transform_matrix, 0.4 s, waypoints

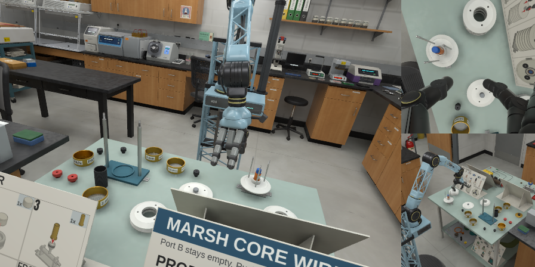R 750 141 199, 7 18 -98, 96 -28 1, 59, tips 0 -42 176, 30 125 157, 0 40 178, -30 124 158. Base. Camera 1526 151 619, -89 -17 -43, -24 96 11
matrix: 0.276 0.959 0.068 0.750 0.942 -0.284 0.179 0.141 0.191 0.015 -0.981 0.199; gripper: 0.059; thumb: 0.000 -0.042 0.176; index: 0.030 0.125 0.157; middle: 0.000 0.040 0.178; ring: -0.030 0.124 0.158
base: 0.000 0.000 0.000

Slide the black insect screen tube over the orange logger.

matrix: 0.004 1.000 0.018 0.846 0.986 -0.007 0.168 0.023 0.168 0.017 -0.986 0.182; gripper: 0.060; thumb: 0.000 -0.043 0.176; middle: 0.000 0.041 0.178
